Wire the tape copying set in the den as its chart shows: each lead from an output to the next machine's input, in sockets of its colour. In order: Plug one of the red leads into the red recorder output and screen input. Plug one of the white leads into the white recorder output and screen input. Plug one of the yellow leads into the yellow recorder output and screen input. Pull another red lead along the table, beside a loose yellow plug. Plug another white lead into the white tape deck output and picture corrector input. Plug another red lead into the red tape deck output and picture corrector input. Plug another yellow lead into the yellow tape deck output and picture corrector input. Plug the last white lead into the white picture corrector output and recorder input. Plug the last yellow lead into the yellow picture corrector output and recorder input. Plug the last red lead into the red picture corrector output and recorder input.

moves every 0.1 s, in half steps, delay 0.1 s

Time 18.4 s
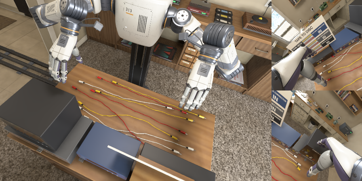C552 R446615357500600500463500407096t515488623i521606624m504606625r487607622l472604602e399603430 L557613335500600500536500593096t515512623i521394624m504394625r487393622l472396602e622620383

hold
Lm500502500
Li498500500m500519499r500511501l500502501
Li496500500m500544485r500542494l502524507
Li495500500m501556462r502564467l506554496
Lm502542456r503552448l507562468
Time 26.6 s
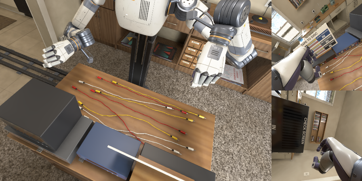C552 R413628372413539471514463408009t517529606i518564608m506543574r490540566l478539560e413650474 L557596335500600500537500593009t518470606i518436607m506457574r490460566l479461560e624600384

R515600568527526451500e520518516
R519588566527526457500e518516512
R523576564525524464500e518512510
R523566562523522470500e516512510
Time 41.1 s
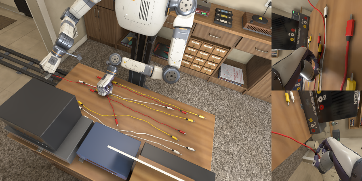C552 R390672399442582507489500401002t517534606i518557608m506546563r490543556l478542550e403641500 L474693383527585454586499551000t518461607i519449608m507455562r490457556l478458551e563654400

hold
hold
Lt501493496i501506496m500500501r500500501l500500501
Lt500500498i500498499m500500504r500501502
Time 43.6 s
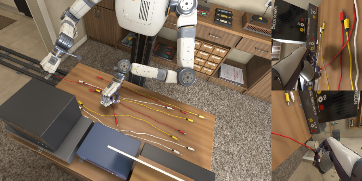C552 R390672399442582506489500401002t517534606i518557608m506546563r490543556l478542550e403641500 L486681354524583450590499543010t518471606i518435608m507456575r490460566l479461559e580642385

L531510431498502500500
L517508460
L508506482
hold
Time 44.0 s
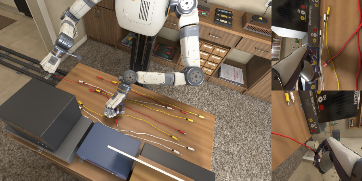C552 R390672399442581507489500401002t517534606i518557608m506546563r490543556l478542550e403641500 L491683342523583449591500541010t518471606i518435608m507456575r490460566l479461559e584639384

hold
hold
hold
L500520500500506500500
L498540500502512500500
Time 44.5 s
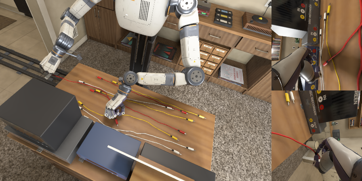C552 R390672399442581507489500401002t517534606i518557608m506546563r490543556l478542550e403641500 L491684342523583449591500540010t518471606i518435608m507456575r490460566l479461559e585639384

L500552500502514500500
L500550500500510500500
L500538500
L498526502500502502500
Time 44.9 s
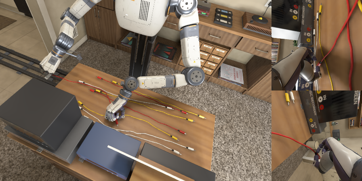C552 R390672399442581507489500401002t517534606i518557608m506546563r490543556l478542550e403641500 L491693342520583448594499534010t518471606i518435608m507456575r490460566l479461559e586641386

L498514500
L500506500
hold
hold
Lt500495500i500505500
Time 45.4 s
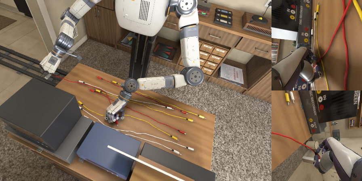C552 R390672399442582506489500401002t517534606i518557608m506546563r490543556l478542550e403641500 L491695342519583448594500534010t518471606i518435608m507456575r490460566l479461559e586642387

hold
hold
Li501505500
Lt500499500i501505500
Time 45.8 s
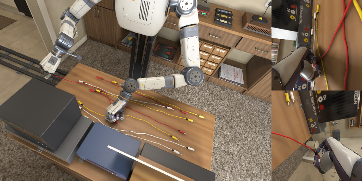C552 R390672399442582507489500401002t517534606i518557608m506546563r490543556l478542550e403641500 L491695342519583448594500534002t517466606i518440608m507456575r490460566l479461559e586642387

Lt500503500
Lt500499499i500502499m500500499
Lt501492496i501506496m500500497r500499498l500500498
Lt502486493i502510493r500500497
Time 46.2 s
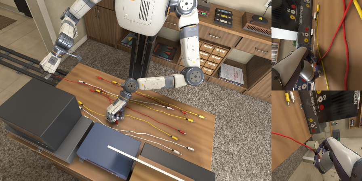C552 R390672399442582507489500401002t517534606i518557608m506546563r490543556l478542550e403641500 L491695342519583448594500534001t517466606i519443607m507456574r490460566l479461559e586642387

Lm500500497l501500497
Lt501491496i502508496m500500497r500500497
Lt501493497i501506497m500500497r500500497l501499497
Lt501492496i501508496m500500497r500500497
